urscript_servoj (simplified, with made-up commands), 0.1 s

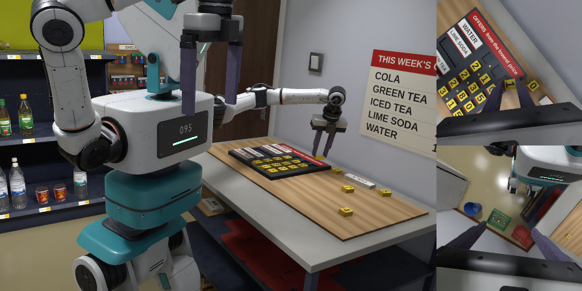R joints 164 23 -123 78 153 -110 46, 340 -153 424, 0 0 -100, 0 100 0, 128. L joints 75 95 -69 79 -104 105 107, 270 704 84, -20 19 -96, 80 60 -5, 35. Torso joints 341. Base. Camera 784 -757 584, -54 78 -31, 81 58 5
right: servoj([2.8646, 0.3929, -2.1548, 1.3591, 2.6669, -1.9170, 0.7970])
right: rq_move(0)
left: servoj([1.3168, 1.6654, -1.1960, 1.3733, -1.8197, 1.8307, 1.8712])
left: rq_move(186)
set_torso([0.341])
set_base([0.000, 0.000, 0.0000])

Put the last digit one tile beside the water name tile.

right: servoj([2.8647, 0.3912, -2.1544, 1.3543, 2.6668, -1.9203, 0.7955])
left: servoj([1.3563, 1.7512, -1.2732, 1.3822, -1.8410, 1.8630, 2.0303])
left: rq_move(206)
set_torso([0.340])
set_base([0.000, 0.000, -0.0003])
